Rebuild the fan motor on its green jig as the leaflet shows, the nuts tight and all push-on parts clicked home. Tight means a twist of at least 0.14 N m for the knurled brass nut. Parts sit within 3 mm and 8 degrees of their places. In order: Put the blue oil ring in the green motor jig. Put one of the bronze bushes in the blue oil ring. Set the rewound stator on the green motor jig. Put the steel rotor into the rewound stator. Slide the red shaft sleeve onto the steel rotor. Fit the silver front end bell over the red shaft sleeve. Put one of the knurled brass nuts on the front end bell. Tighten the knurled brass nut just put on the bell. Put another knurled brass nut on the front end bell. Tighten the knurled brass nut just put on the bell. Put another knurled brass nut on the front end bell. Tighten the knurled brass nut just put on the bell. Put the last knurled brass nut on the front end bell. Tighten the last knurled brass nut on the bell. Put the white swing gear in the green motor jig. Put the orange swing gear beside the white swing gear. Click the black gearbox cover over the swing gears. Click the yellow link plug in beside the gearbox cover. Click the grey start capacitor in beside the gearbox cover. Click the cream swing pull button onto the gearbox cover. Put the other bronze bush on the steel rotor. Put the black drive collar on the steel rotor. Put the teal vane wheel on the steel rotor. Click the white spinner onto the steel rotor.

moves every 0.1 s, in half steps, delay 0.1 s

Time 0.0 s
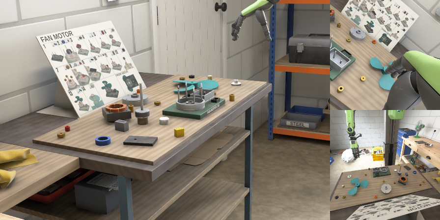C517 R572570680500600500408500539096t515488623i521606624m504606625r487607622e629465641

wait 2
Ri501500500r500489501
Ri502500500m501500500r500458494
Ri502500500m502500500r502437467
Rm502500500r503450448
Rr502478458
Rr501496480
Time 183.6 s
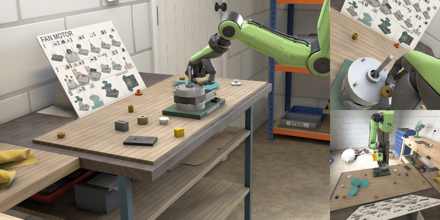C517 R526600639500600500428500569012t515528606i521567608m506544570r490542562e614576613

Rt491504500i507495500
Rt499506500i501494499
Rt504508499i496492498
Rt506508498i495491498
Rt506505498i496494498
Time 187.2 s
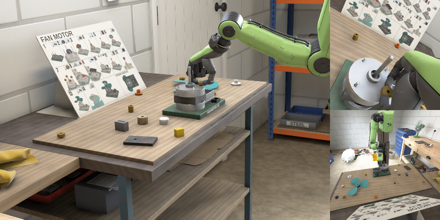C517 R526600639500600500428500569008t518531607i518563608m506544570r490542562e614576613

R502500502
R500500500t500499500
Rt499500500i500501500
hold
Rm500500501
Rt499498500m500499504r500499503
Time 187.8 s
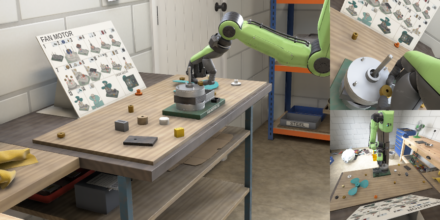C517 R526600640500600500428500569013t518528606i517567608m506544570r490542562e614576613

Rm500499504r500499504
Rt499499500i500499500
R500498500
R500498498m500500501
hold
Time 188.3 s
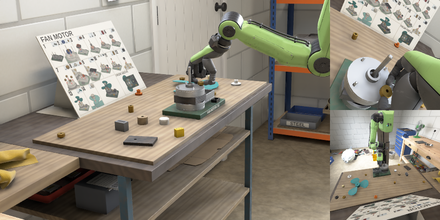C517 R526600639500600500428500569013t517527606i517567608m506543574r490541566e614576613

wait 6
Rt500505500i500495500
hold
Ri500495500
Rt500499500i500499499
R500500498t500500499i500497498m500500499r500500499
Rt500503498i501495497m500500497r500500497
Ri501494497
Rt501504499i501494498m500500497r500500497
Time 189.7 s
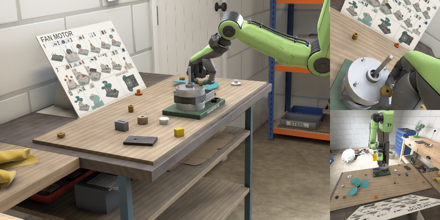C517 R526600639500600500428500569008t517530606i518563607m506543572r490541564e614576613

Ri501494498m500500497r500500497
Rm500500497
Rm500500497r500500497
Rm500500497
Rm500500497r500501497
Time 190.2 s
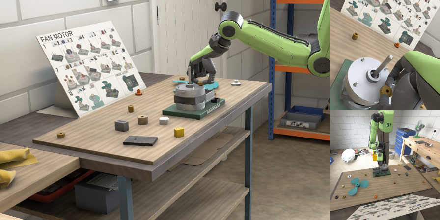C517 R526600639500600500428500569008t518531606i518563608m506543567r490541559e614576613

hold
Rm500500497r500501498
hold
hold
Rm500501499r500501499
hold
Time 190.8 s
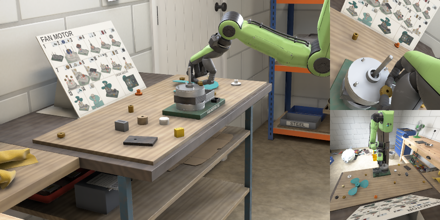C517 R526600639500600500428500569008t518531606i518563608m506544563r490542556e614576613

hold
Ri501497499m500499501r500499501
Rt500498500i500504500m500499503r500499502
Rt499497500i501505500r500499503
Rt495498500i504503500m500500503
Rt491500500i509499500r500500502
Rt488502500i511496500m500500502r500500502
Rt491503500i508495500m500500502
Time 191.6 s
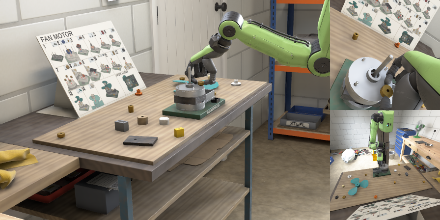C517 R526600639500600500428500569011t511529606i525567608m506543567r490542559e614576613

Rt497505500i502494499r500500502
Rt503508499i498493498
Rt506509498i496492498m500500501
Rt506506499i496494499
Ri496495498
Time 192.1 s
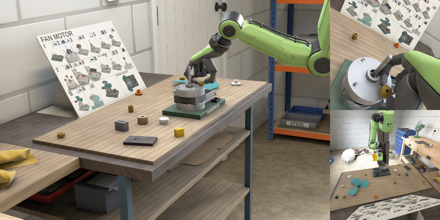C517 R526600639500600500428500569001t506535606i528559607m506543569r490542561e614576613

Rt507504498
Rt508504497i495496497m500500501r500499501
Rt509504497i495496497
Rt509504497i494496497
Rt509504497i495495497
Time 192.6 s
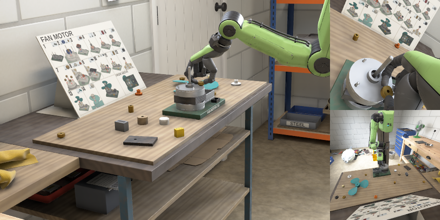C517 R526600638499600500428500569003t510534606i525562608m506543570r490541562e614576613

Rt509504497i496494497
Rt508505497
R505502509t504498499i498500499
Rt502497500i498504500
Rt501496500i498506500
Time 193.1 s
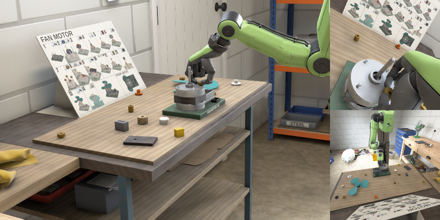C517 R525600639500600500427500569007t519531606i519563608m506543570r490541562e614576613

R504500503500500500500t496497500i501504500
R498500498t491499500i507501500
Rt487502500i511497500
Rt488503500i511495500
Rt494504500i506494499
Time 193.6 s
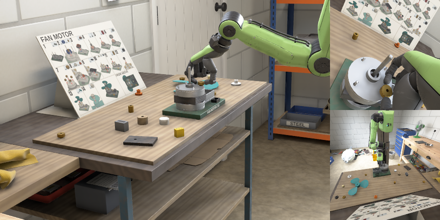C517 R526600639500600500428500569010t509529606i527566608m506543570r490541562e614576613

Rt500506499i499493498
Rt505509499i496492498
Rt506507499i495493498
Rt506505499
Rt507504498i496495498
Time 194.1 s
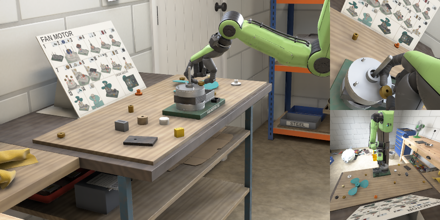C517 R526600639500600500428500569001t506535606i528560608m506543570r490541562e614576613

Rt508504497i496496497
Rt509504497i495496497
Rt511504497i495496497
R500502502t512504497i495495497
Rt509504498i495494497
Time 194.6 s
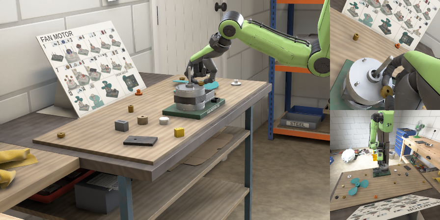C517 R526600638500600500427500569004t512534606i523563609m506543570r490541562e614576613

Rt507504498
hold
Rt504502498i499496498
Rt502498499i499503499
R509502507t501496500i498506500
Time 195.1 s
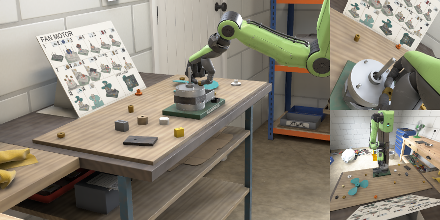C517 R525600638500600500427500568006t519532606i519562608m506543570r490541562e613576613

hold
hold
R496498497t499499500i500501500
hold
Rt500499500
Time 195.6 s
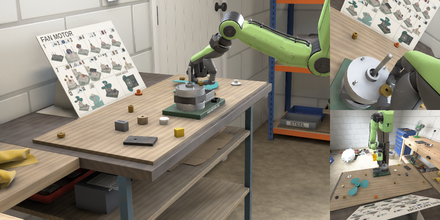C517 R526600639500600500428500569013t519528606i517568608m506543570r490541562e614576613

Rt499499500m500500503r500500502
Rt498498500m500500504r500500504
Rt498500500i500499499
R498482500500502500500t499500500
R500456500500504500500i500499500
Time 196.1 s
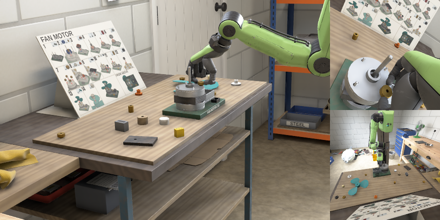C517 R526600639500600500428500569014t517526606i517568608m506543574r490541566e614576613

R500428500502506500500
R500408500500508500500t500499500i500501500
R503408509500514498500t500495500i500505500
R509424524500520498500
R515464545500526498500
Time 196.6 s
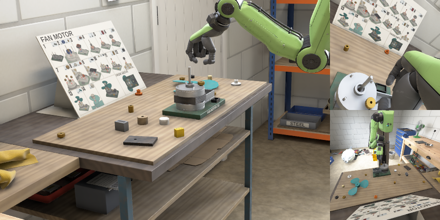C517 R526580640500600501434499575018t517524606i517570608m506543574r490541566e604571619

R522514564500532500500
R527548577500536500500
R530560582502536500500
R530564583502534500500
R530564583502534500500
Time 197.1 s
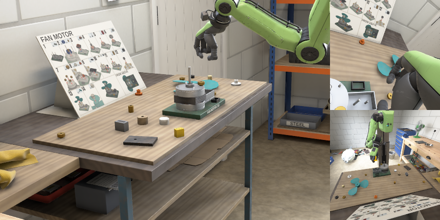C517 R533587658501600501460499592021t517522606i517572608m506543574r490541566e612567629

R530564582500532500500
R530562582500530500500
R527558575500528500500
R524548566500524502500
R520538554502518502500
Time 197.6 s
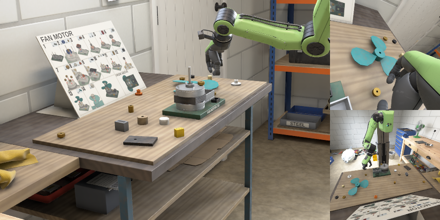C517 R539602677501600500484500599021t517522606i517572608m506543574r490541566e614565633

R516528541502514500500
R510516526500508500500
R504506511
hold
hold
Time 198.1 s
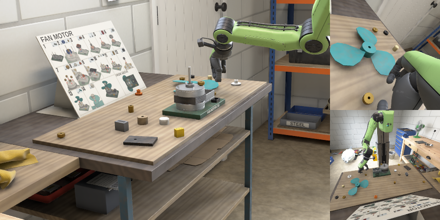C517 R542609686501600500495500600021t517522606i517572608m506543574r490541566e614563635

R494522497500490500500
R486544496500478500500
R485554494500476500500
R488548496500480500500
R494538497500488500500
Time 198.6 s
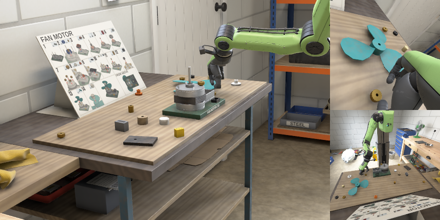C517 R540617686501600500482500598021t517522606i517572608m506543574r490541566e614565632

R500524500500494502500
R500512498
R500504498500498500500
hold
R500500500
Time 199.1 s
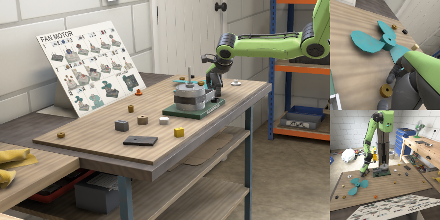C517 R540622685500600500477500597021t517522606i517572608m506543574r490541566e614566631

Rt500504500i500496500
Rt500505500i500495500
Ri500495500
Ri500495500
Rt500501500i500495500
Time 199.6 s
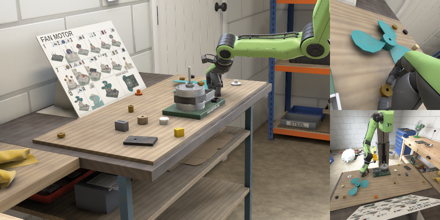C517 R540622686500600500477500597014t517526606i517567608m506543574r490541566e614566631

Rt501502500i501495500
Rt501503500i501495500
Rt501504500i501495500
Rt500500499i500498499
Rt500502498i501497497m500500498r500500498
